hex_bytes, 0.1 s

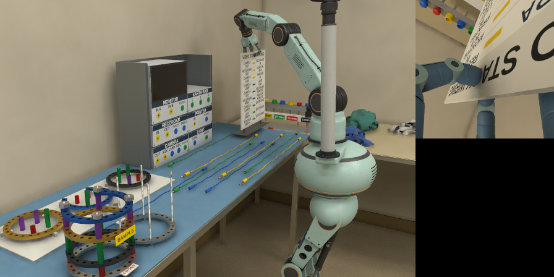R 260 165 2253, 30 81 51, -87 1 49, 0, tips 0 -11 133, 5 5 132, -5 5 132. Base. Camera 606, 0 28 96, 100 0 0

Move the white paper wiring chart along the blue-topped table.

80C7FF80B800800800E65800800800800800800800800800800800800
